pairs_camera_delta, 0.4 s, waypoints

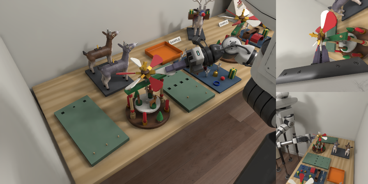R 114 -82 741, -94 32 15, 23 23 94, 3. Base. Camera 679, -4 -74 -67

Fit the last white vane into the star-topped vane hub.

position x=-2 y=+0 z=+0 rotation rx=-0.2 ry=+0.1 rz=+0.0 grip=-3 | base forward=+0 left=+0 turn_left=+0.0
